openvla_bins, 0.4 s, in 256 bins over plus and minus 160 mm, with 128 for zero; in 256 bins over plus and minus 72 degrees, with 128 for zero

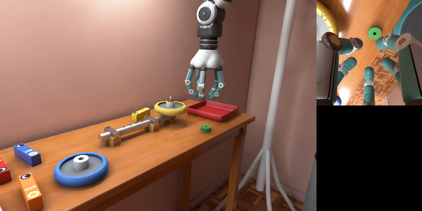R 158 -39 746, -1 96 30, 23 29 -93, 45, tips 0 -30 147, 29 -10 147, 18 25 146, -18 24 147, -29 -10 147. Camera 311, 1 -96 -29

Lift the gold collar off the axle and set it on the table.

92 109 147 128 152 135 72 128 128 128 128 128 128 128 128 128 128 128 128 128 128 128
